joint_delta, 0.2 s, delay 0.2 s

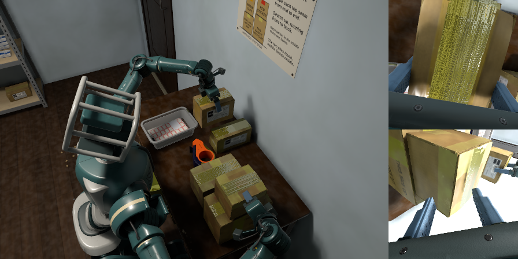R joints 124 89 -101 102 -39 79 6, 398 -330 1044, 26 79 -56, -34 61 71, 58. L joints 118 39 -99 89 -80 90 49, 532 198 1006, 25 1 -97, 0 -100 -1, 98. Torso joints 261. Base. Camera 43 -683 1895, 28 63 -73, 91 -42 -2

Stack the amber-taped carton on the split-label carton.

L507388529559522499674496 B500500500
